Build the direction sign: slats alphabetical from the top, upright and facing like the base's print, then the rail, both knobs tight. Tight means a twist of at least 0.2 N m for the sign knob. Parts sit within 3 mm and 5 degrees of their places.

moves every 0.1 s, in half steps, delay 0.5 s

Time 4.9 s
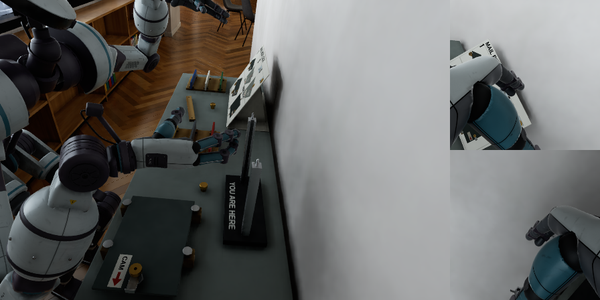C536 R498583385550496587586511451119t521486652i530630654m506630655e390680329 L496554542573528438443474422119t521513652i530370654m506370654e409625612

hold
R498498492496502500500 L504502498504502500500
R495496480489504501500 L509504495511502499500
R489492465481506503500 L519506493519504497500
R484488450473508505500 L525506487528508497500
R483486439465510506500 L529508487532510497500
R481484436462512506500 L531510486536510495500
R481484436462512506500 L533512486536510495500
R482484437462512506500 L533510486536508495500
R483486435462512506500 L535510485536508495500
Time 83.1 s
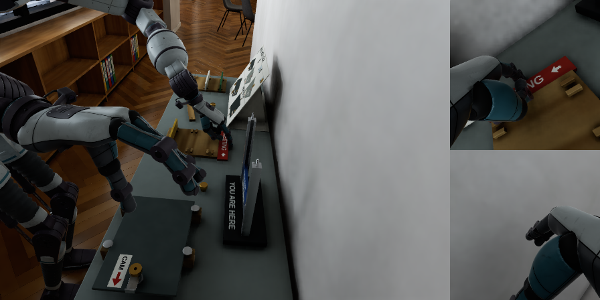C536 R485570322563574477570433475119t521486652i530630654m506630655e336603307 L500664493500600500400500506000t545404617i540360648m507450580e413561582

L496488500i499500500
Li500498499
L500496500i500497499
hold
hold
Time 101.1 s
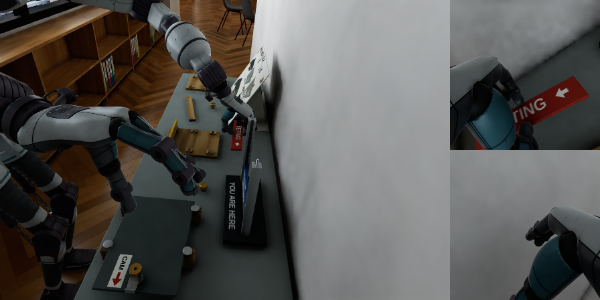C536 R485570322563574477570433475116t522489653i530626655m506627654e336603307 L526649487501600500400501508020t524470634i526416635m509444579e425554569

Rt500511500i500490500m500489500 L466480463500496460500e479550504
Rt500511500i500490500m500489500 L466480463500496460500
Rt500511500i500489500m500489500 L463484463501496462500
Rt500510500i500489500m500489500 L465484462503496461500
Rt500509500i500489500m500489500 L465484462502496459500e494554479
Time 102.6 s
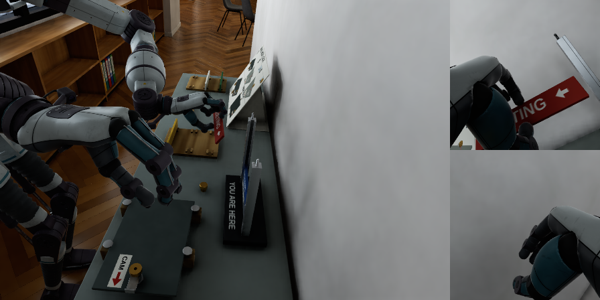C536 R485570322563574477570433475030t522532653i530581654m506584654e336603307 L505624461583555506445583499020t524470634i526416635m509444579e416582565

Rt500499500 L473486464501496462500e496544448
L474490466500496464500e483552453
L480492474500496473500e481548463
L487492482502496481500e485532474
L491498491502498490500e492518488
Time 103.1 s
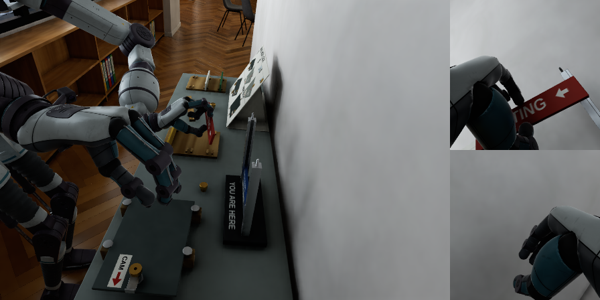C536 R485570322563574477570433475030t521533653i530583655m506583654e336603307 L498618452597524510477597498020t524470634i526416635m509444579e417591553

L496498497500500496500
hold
hold
R502502517500498504500
R505504540502494508500
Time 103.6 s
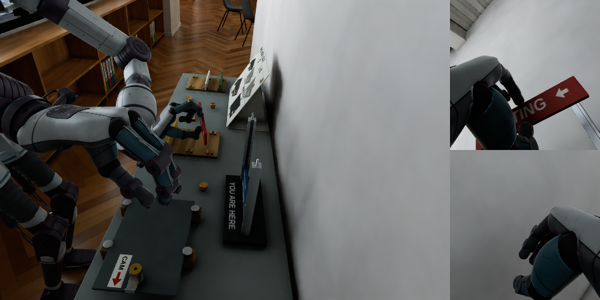C536 R485570322563574477570433475030t521533653i530583655m506583654e336603307 L493615446599503513497600498020t524470634i526416635m509444579e414601545

R507506568502492513500
R510512587502488517500e551466472
R513512601501486520500e567454464
R513512605502486521500e578446463
R514514607504486521500e587444467
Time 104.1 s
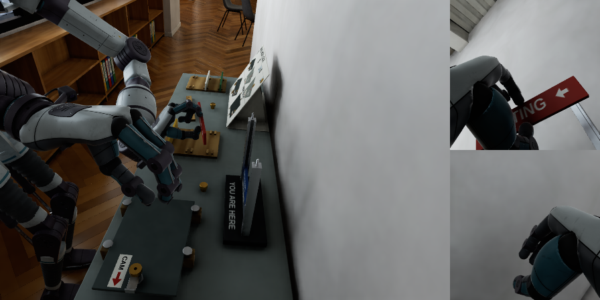C536 R485571326561576478572435476030t521533653i530583655m506583654e338602306 L493615446599502512498600498020t524470634i526416635m509444579e414601544

R514510607504486521500
R512514599504486521500
R512508590502486517500e587436481
R510510582504488516500e581444488
R509508576504488516500e578454499
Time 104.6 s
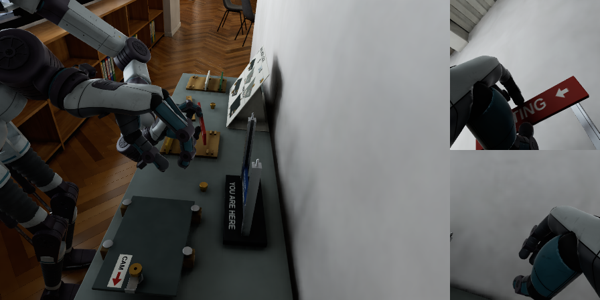C536 R487574351550585485584448484030t521532653i530583655m506583654e355591298 L493615446599502513498600497020t524470634i526416635m509444579e414601544

R508510574504488516500e575486516
R509506576503488514500e576514535
R510512587504488516500e584542556
R512510595502488517500
R514512603503486519500
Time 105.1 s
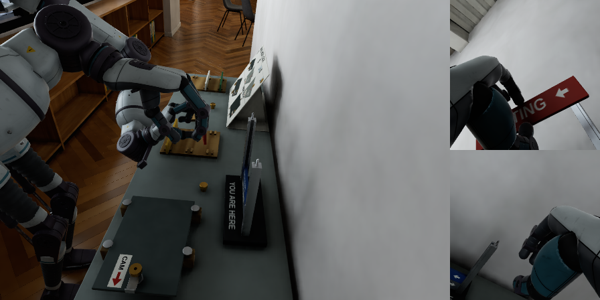C536 R489579374537592491592462492030t521532653i530583655m506583654e378577295 L493616446599503513498600498020t524470634i526416635m509444579e414601544

R515514609504486521500
R513512610504486521500
R513514610502484521500
R512516608502484521500
R512522604501486520500
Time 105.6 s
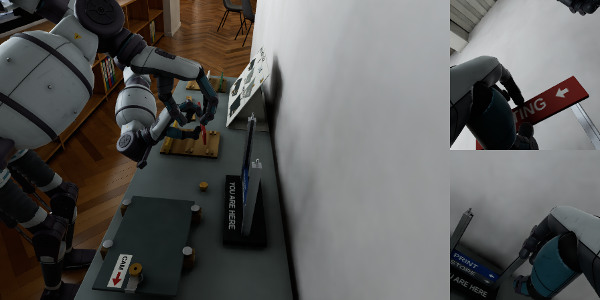C536 R491582396524597495597476501030t521532653i530583655m506583654e400586310 L493615446599503513498600498020t524470634i526416635m509444579e414601544

R509540585502490517500
R506556562502492513500
R503558532
R501544511
R498522501
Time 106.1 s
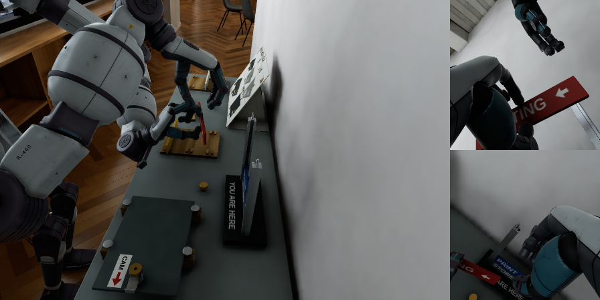C536 R494586422507600499599493512030t521532653i530583655m506583654e418593330 L493615446599502513498600498020t524470634i526416635m509444579e414601544

hold
R500500500
hold
R500506500t500501500i500498500m500498500
R500522500502500499500m500499500e487504488
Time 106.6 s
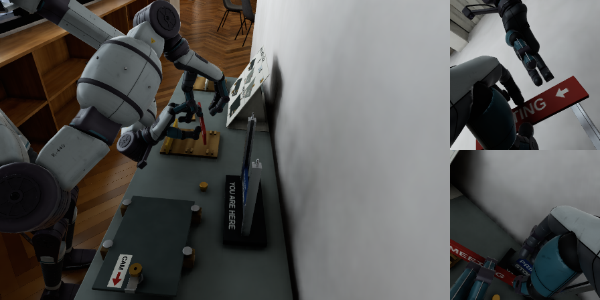C536 R495598433500600500599500516030t521532653i530583655m506583654e422599341 L493615446599503512498600498020t524470634i526416635m509444579e414601544

R502542499t501507499i500495499m500498500 Lt501494497m500500499
R501554497501498497500t500499500i500499500m500501500
R502556499t500504499i500497499m500498499
R500550500t499499501i500502501m500500501
R501538502t500502500i500499500m500499500
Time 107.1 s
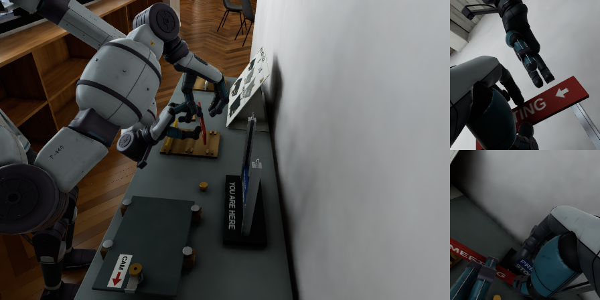C536 R495600433500600500599500516028t521533653i530582655m506582654e421600340 L493615446599503512498600497020t524470634i526416635m509444579e414601544

R501520502t500506499i500497499m500498499
R500506500t500499500i500501500m499500500
Rm500501501
Rt500498501i500501501m500500501
Rt500503501i500496500m500495500
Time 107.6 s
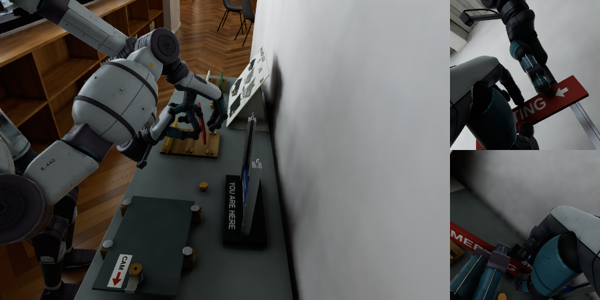C536 R495612433501600500599499517024t521536653i530580655m506581655e415604337 L493615446599503512498600498020t525470634i526416635m509444578e414601544

Ri500495500
Rt500505500i500495500m500494500
Rt500505500i500495500m500495500
Rt500505500i500495500m500495500
Rt500505500i500495500m500494500
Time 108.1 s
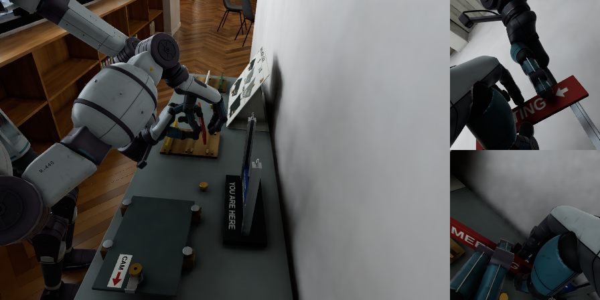C536 R495613433501600500599499517022t521537653i530579655m506579655e414604337 L493615446599503512498600498020t525470634i526416635m509444578e414601544

Rt500505500i500495500m500495500
Rt499500500i500494500m500497500
Rt500506498i500496499m500498499
Rt501515494i500492496m500496497
Rt502523491i500489494m501495496
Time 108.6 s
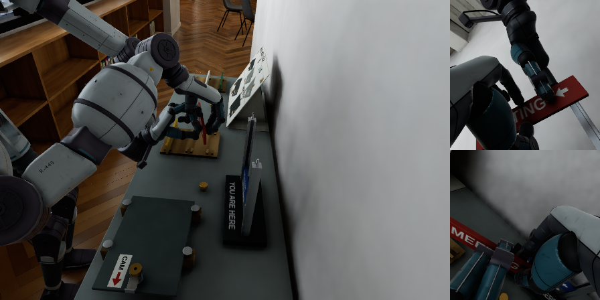C536 R495613433501600500599499517006t522544654i530571655m506571655e414604337 L493615446599503512498600498020t525470634i526416635m509444578e414601544

Ri499488495m501494497
Ri499487495
Rt502520493m500493497
hold
hold
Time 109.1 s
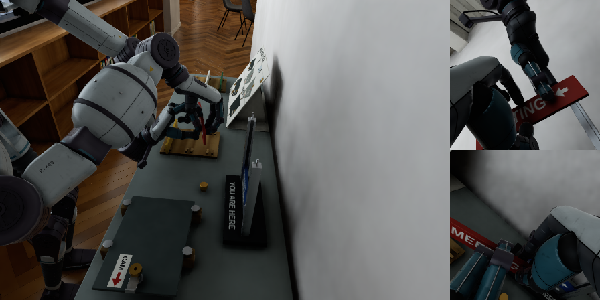C536 R495613433501600500599499517003t522546653i530569654m506569654e414604337 L493615446599503512498600497020t525470634i526416635m509444578e414601544

Lt500496499i500504499
Lt500499500i500501500
Lt500501500i500499500
hold
Lt500501500i500499500
Lt500502500i500499500
Lt500504500i500496500
Lt499506501i499493500m500501505
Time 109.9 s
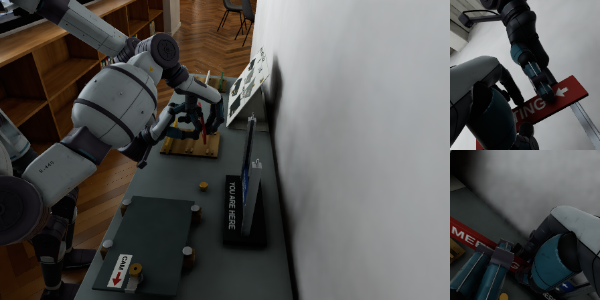C536 R495613433501600500599499517002t522546653i529569654m506569654e414604337 L493615446599503512498600497020t525470634i525415636m509444578e414601544

Lt496508508i498491506m500502509
Lt497509512i497490511m500502509
Lt496505508m500500507
Lt498501503m500500506
Lt499500501
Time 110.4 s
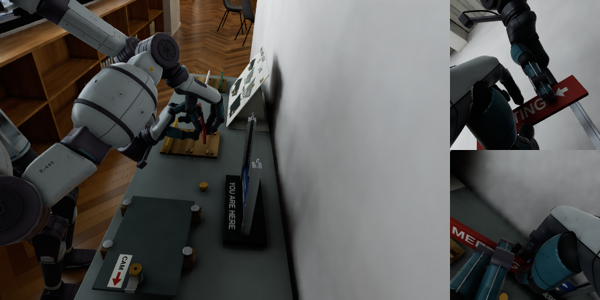C536 R495613433501600500599499517002t522546653i529569654m506569654e414604337 L493615446599503512498600497024t525473634i525413636m509444578e414601544

hold
Lt502501500
hold
hold
L481500498e482518505
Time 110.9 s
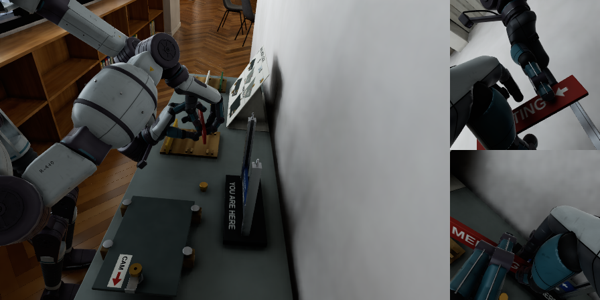C536 R495613433501600500599499517002t522546653i529569654m506569654e414604337 L493615446599503512498600497039t520482645i522400646m509446590e414601544

L458500497e458538514
L428498505500502504500e431554532
L417490522499502512500e432536552
L437482557500504522500e446498583
L473476585499506530500e461462609
L500478603500508536500e463440622
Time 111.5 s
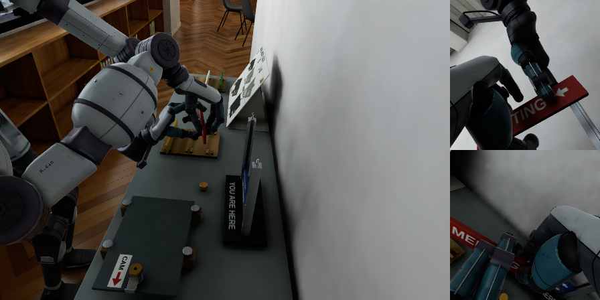C536 R495613433501600500599499517002t522546653i529569654m506569654e414604337 L491615446599503513497600497039t522483645i522400647m509446592e410605546

L508480604499508538500e462432620
L510476605499506538500e459422615
L509478603499506538500e457416609
L512476604499506538500e452406605
R499502503 L512478604499508538500e449402599
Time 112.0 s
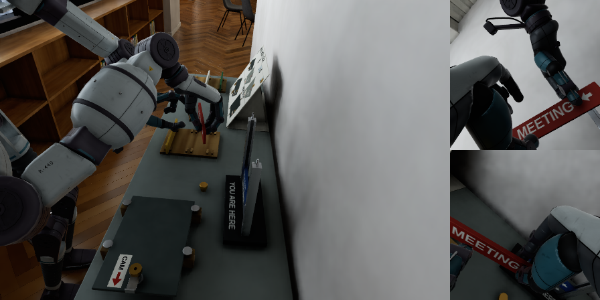C536 R495613433501600501599499517002t522546653i529569654m506569654e414604337 L477613458597521509479598497039t522483645i522400647m509446592e396603568

R499508516500504500500 L512476604499508538500e444396593
R497518533500506500500 L512480604499506538500e439394584
R495526556500508500500 L514476603499506538500e439392574
R493536575500510500500 L514478603499506538500e437394566
R490548588500512500500 L512480599499508538500e438404554
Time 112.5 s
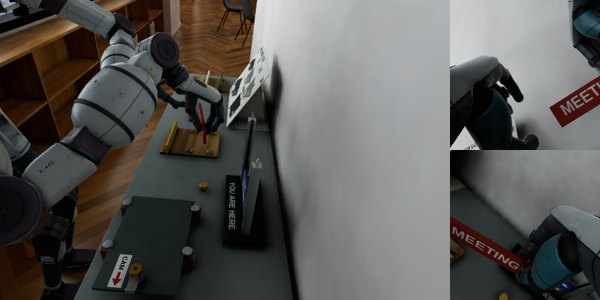C536 R495613433501600500599499517002t522546653i529569654m506569654e414604337 L480609485585553504447585499039t522483645i522400647m509446592e385580595

R491546594500512500500 L513478592499506534500e443414542
R491548594500514500500 L509482572498504528500
R491546594500514500500 L506488548498504519500
R491554589500512500500 L503496523499502512500
R492560582500510500500i500486494e501526573 L502498508
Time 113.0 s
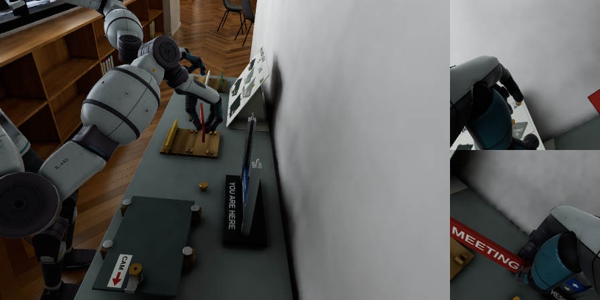C536 R494620445501600501599499511002t522546653i529569654m506569654e417611351 L482605511563578499422563503039t522483645i522400647m509446592e369555613

R495570561500508500500e491522549
R497576539500506500500e481522530
R498564519e479516511
R496546506
R499522498
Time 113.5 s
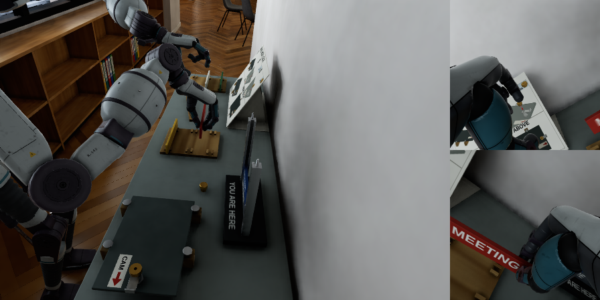C536 R492633469500600501600500499002t522546653i529569655m506569654e419619373 L483602525548588497412548506039t522483645i522400647m509446592e363545617

hold
hold
hold
R500500500 Lt500501501i500499501m500500501
Lt501507504i501492505m499498514
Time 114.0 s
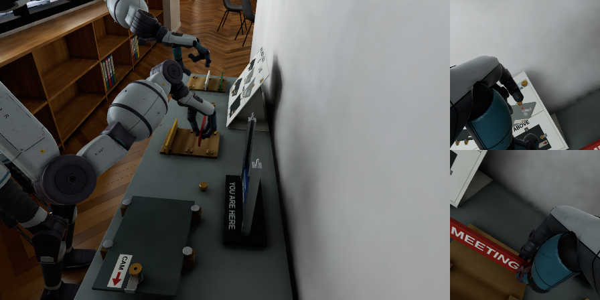C536 R491649476500600500600500496002t522546653i530569654m506569654e415623378 L483602525548588497412548506039t522483645i522400647m509446592e363545617

Lt501517508i503481508m498486539
Lt499523506i505479506m497452555
Lt495521502i507484502m498429544
Lt500513500m499440520
Lt501507499i502494499m500473502
Lm500490499
